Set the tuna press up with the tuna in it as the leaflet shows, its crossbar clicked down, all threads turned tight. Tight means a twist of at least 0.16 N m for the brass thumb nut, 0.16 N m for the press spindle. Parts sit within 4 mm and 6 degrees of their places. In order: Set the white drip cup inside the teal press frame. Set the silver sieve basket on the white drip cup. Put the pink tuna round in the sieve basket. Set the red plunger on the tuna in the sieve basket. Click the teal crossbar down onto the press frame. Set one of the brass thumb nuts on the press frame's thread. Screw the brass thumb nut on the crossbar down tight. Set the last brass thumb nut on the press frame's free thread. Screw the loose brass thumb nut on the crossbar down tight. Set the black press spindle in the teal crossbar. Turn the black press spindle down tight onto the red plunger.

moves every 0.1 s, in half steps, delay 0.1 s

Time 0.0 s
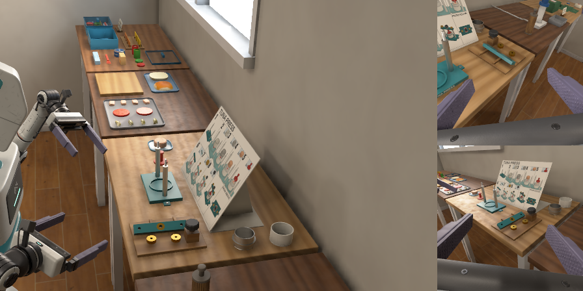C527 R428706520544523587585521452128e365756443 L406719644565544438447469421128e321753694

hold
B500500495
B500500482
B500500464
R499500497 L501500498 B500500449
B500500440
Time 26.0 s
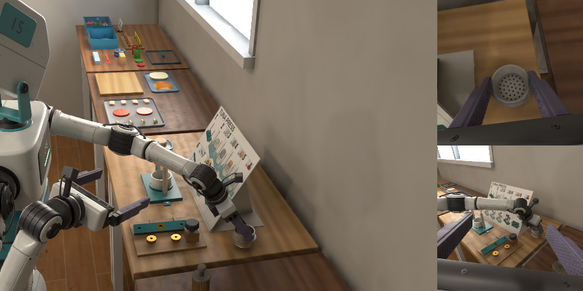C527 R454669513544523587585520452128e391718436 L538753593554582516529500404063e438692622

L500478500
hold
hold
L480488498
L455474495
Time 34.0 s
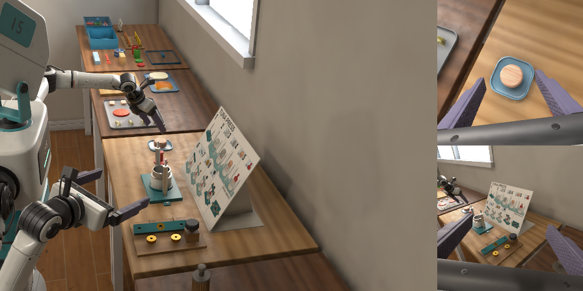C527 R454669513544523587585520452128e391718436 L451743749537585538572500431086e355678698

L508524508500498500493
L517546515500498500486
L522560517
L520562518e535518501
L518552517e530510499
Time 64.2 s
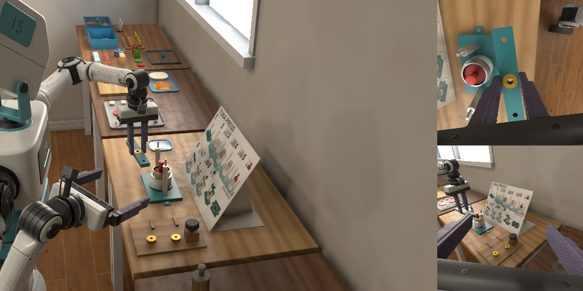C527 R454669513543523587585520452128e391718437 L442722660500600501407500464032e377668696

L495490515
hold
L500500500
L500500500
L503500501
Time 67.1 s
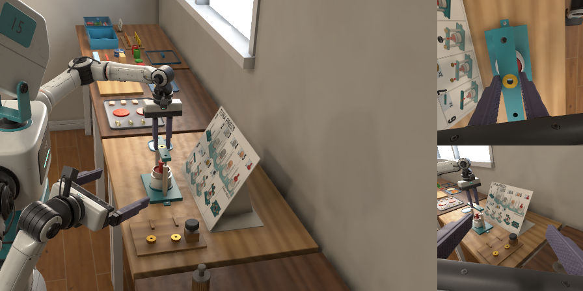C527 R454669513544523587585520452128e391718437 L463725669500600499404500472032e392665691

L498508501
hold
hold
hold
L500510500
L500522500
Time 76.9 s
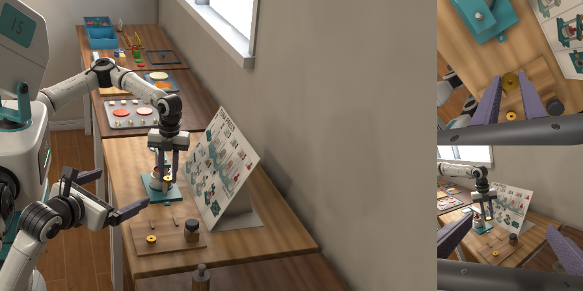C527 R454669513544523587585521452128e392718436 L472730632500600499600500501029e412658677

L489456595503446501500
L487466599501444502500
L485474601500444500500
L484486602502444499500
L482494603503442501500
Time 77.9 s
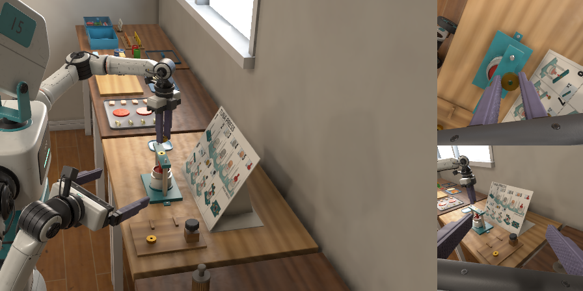C527 R454669513544523587585520452128e391718436 L463722682500600500555501584029e389660691

L499500509500496500500
L500500500500500500500
hold
L498500501
L488502507
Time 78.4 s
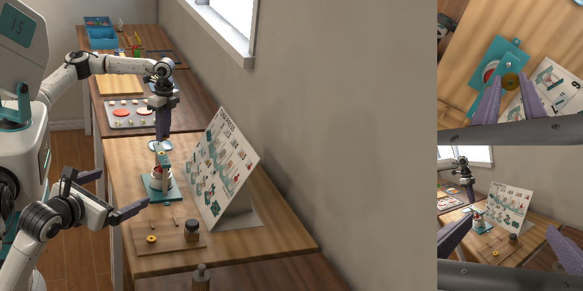C527 R454669513544523587585520452128e392718436 L463722683500600500553500585029e389660691

L477504514
L477508514
L484512509
hold
hold
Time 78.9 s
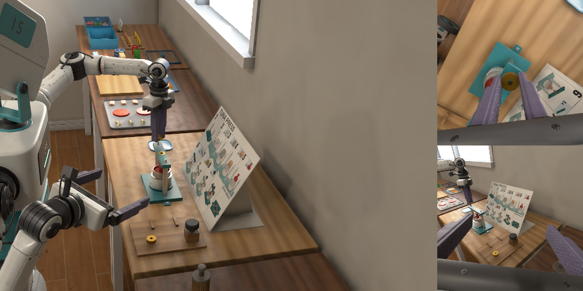C527 R454669513544523587585520452128e392718436 L458725685500600500553500585029e384662693

L500500500
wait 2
L500504500
L500508500
L500512500
L500512500
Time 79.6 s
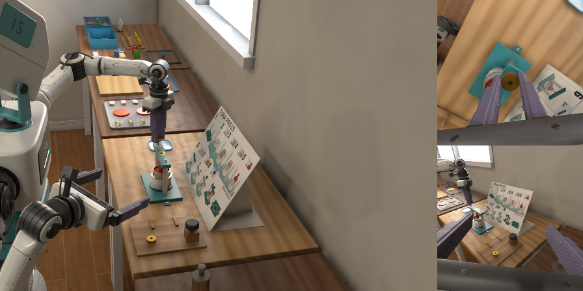C527 R454669513544523587585520452128e392718436 L458726686500600500553500585029e384662693

L500512500
L500508500
hold
hold
L500504500499546498500
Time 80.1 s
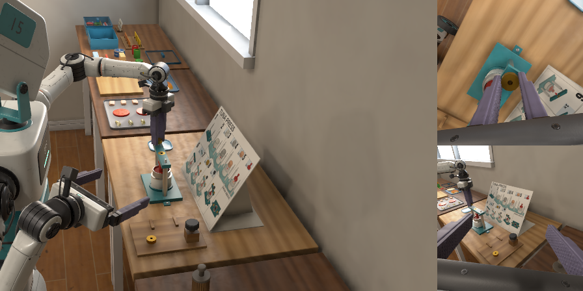C527 R454669513544523587585520452128e392718436 L458728686500600500553500585029e384663693

L500504500499592498500
L500504500500610500500e500500500
L500504500500612500500
L500504500500612500500
L500504500500612500500
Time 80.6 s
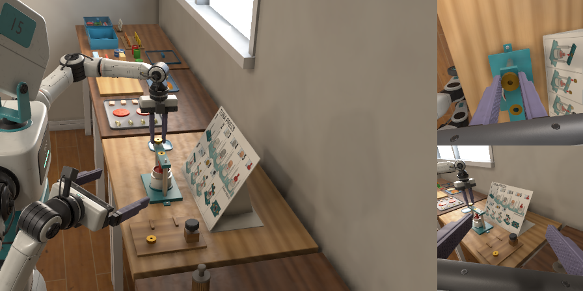C527 R454669513544523587585520452128e392718436 L458728686500600500600500505029e384664694

L500504500500612500500
L500504500502612499500e498500501
L500504500500612500500
L500504500500612500500
L500504500500612500500
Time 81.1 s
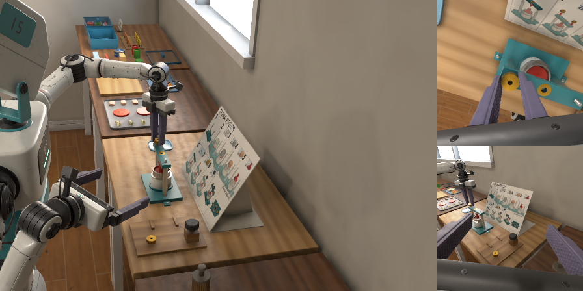C527 R454669513544523587585520452128e391718436 L458728686500600500555500416029e384665694

L500504500500612500500e500500500
L500504500500612500500
L500504500500612500500
L500504500500612500500
L500504500500612500500
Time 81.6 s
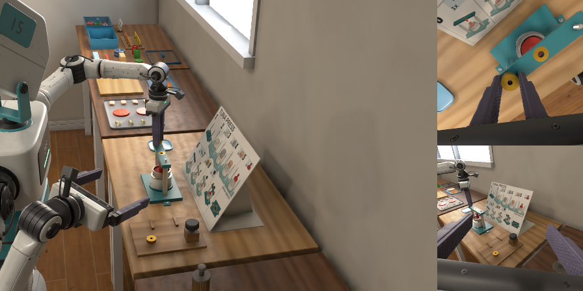C527 R454669513544523587585520452128e392718436 L458728686500600500455500411029e384665694

L500504500500612500500e500498500
L500504500500612500500
L500504500500612500500
L500504500500612500500
L500502500500612500500
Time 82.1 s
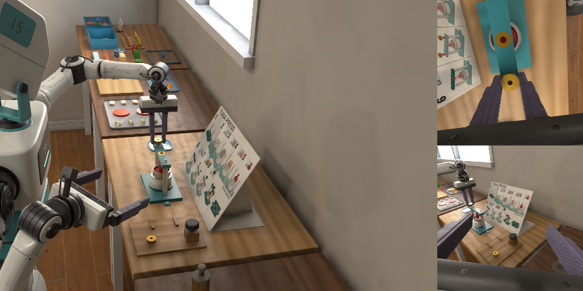C527 R454669513544523587585520452128e391718437 L458728686500600500400500495029e384666694

L500502500500612500500e502498499
L500502500500612500500
L500502500502610499500
L500502500500610500500
L500502500500604500510
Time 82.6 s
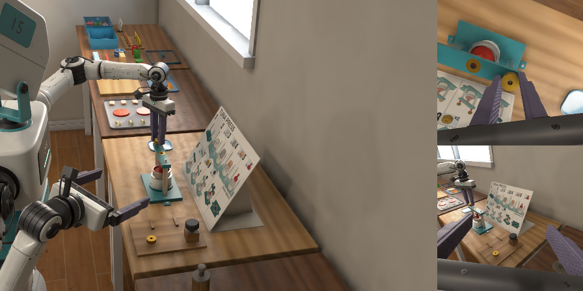C527 R454669513544523587585521452128e392718436 L458728686500600500446500584029e384667694

L500502500500564500500
L500502500500522500500
hold
hold
hold
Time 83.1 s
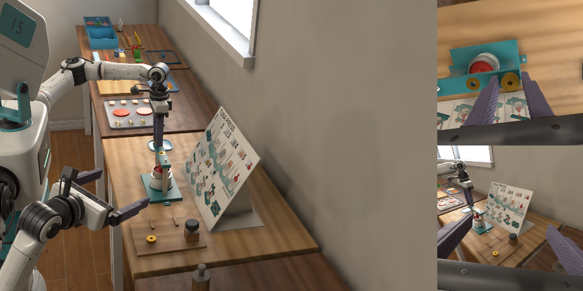C527 R454669513544523587585520452128e392718436 L458728686500600500472500596039e384667694

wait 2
L502500499500454500500e497490499
L500500500500408500500
L500500500500392500500
L500500500500390500500
L500500500500388500500
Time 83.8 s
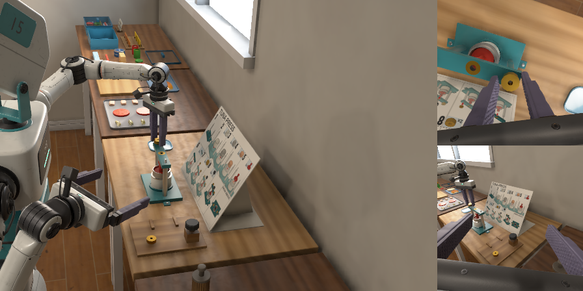C527 R454669513544523587585520452128e391718436 L458728685500600500419500559039e384666694

L500500500500388500500e502496499
L500500500500390500500
L500500500500390500500
L500500500500390500500
L500500500500390500500e497492499
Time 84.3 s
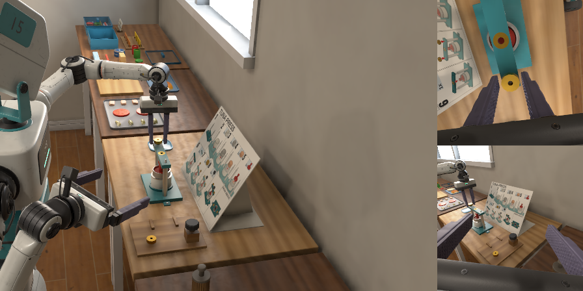C527 R454669513544523587585520452128e391718437 L458728685500600500409500459039e384666694

L500500500499390498500
L500500500499390498500
L500500500500390500500
L500500500500390500500
L500500500500388500500e497492499
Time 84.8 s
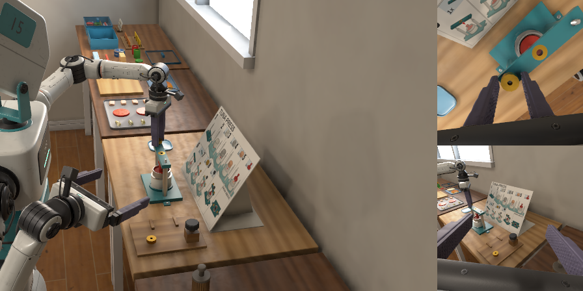C527 R454669513544523587585520452128e392718436 L458728686500600500489500401039e384665694

L500500500500388500500
L502500499500390500500
L500502500500390500500
L498500501500390500500
L498498501500390500500
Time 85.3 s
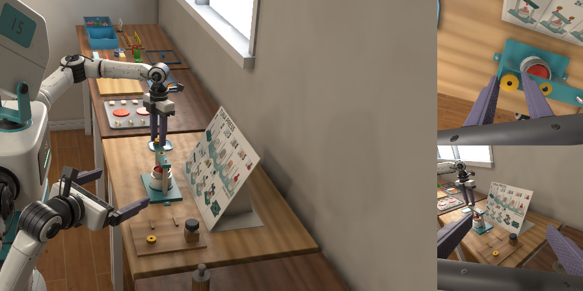C527 R454669513544523587585520452128e392718436 L459728686500600500581500441039e384665694

L500500500500390500500e497490499
L502500499500390500500
L502500499500390500500
L500502500500388500500
L498500501500388500500
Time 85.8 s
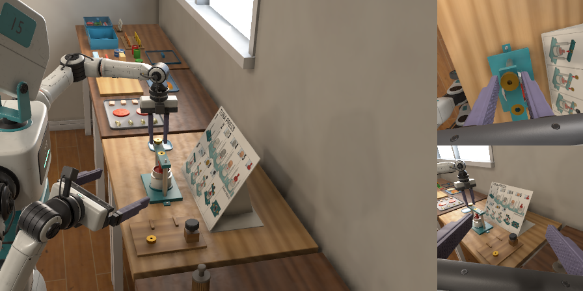C527 R454669513544523587585520452128e392718436 L459728685500600500592500540039e384663694

L498500501500398500500
L500500500500436500500
hold
hold
L500500500500500500461
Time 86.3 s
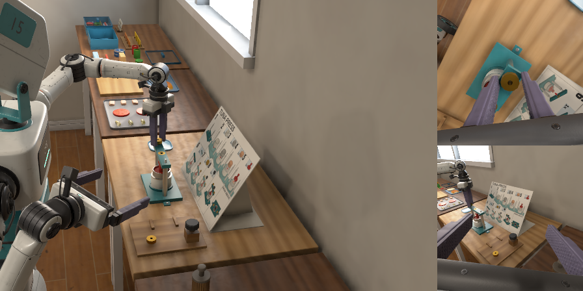C527 R454669513544523587585520452128e392718436 L459728685500600500553500585039e384664694

hold
hold
hold
hold
hold
L500500500500508500500e497492499
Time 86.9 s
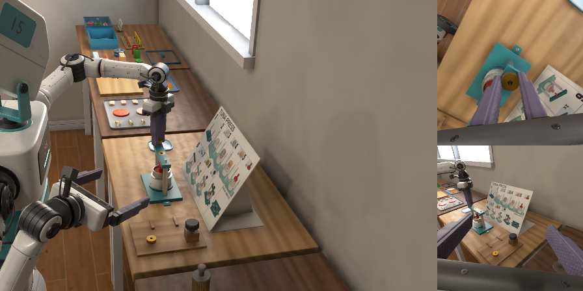C527 R454669513544523587585520452128e392718436 L459728685500600500553500585029e384664694

L500500500500548500500
L500500500500588500500
L500500500500606500500
L500500500500610500500
L500500500500610500500
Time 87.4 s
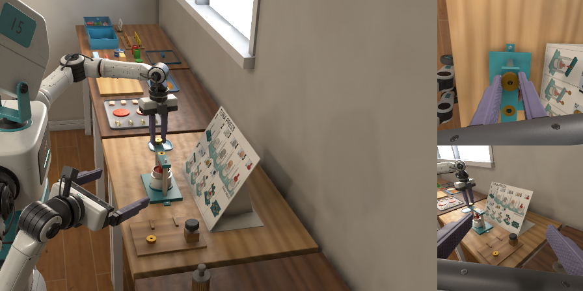C527 R454669513544523587585520452128e392718436 L458728685500600500597500525029e384664694

L500500500500610500500e500498500
L500500500500612500500
L500500500500612500500
L500500500500610500500
L500500500500610500500
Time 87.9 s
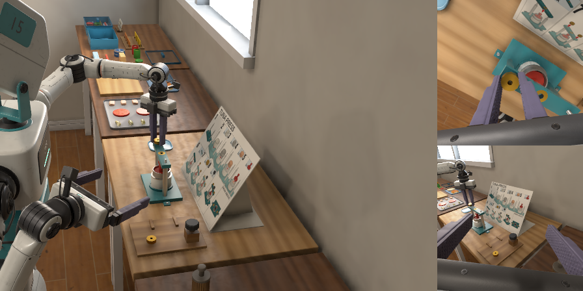C527 R454669513544523587585520452128e391718437 L458728685500600500570500429029e384665694

L500500500500610500500e502498499
L502500499500610500500
L502500499500612500500
L502500499500612500500
L502500499500610500500e502500499
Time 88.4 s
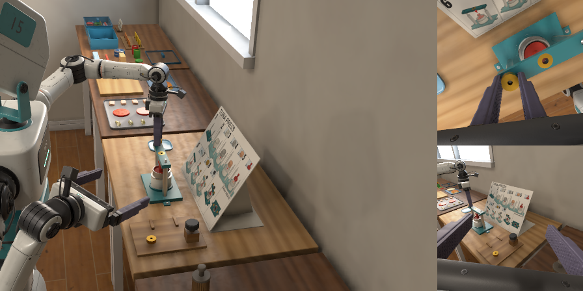C527 R454669513544523587585520452128e391718437 L458728686500600500474500404028e384665694

L502500499500610500500
L502500499500612500500
L502500499500612500500
L502500499500610500500e500500500
L502500499500610500500
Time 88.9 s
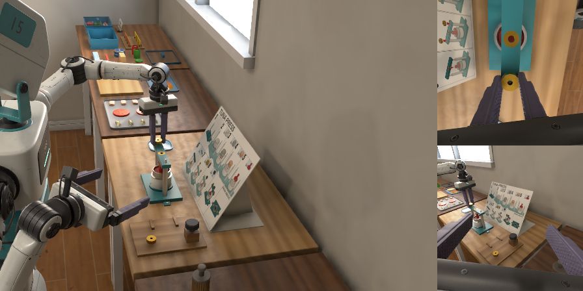C527 R454669513544523587585520452128e391718437 L458728686500600500403500474028e384666694

L502500499500610500500
L502500499500610500500e500502500
L500500500500612500500
L500500500500612500500
L500500500500610500500e500500500
